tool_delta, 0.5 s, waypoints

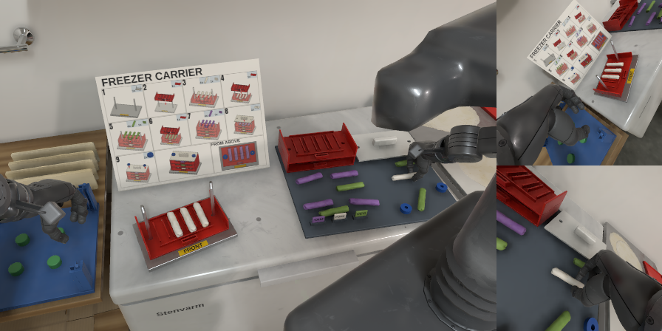R 451 759 758, 0 100 0, -14 0 99, 3, tips 15 34 124, 16 60 125, 7 44 66, -10 40 58, -21 40 53. L -332 589 448, 0 100 0, -24 0 -97, 31, tips 15 -24 124, 23 -70 125, 6 -70 125, -10 -40 66, -21 -39 60. Base. Camera 782, 0 69 72, 100 0 0

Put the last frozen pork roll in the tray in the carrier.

R531494460500500489497t500507498i501493497m500501496r500501498l500501498 L499500501500500500501t500500500i501499501m500500501r500501499l501501500 B500500500
